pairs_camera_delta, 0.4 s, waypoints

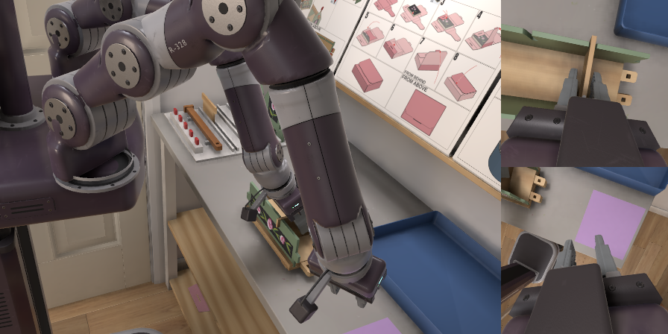R 153 188 754, 22 52 82, 82 35 -45, 34. L 110 121 1077, 39 64 66, 43 51 -75, 24. Base. Camera 734, 7 -84 -53

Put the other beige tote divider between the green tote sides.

R: position x=+0 y=+0 z=+0 | L: position x=+2 y=-30 z=-19 rotation rx=+0.0 ry=+0.0 rz=-0.1 | base forward=+0 left=+0 turn_left=+0.0
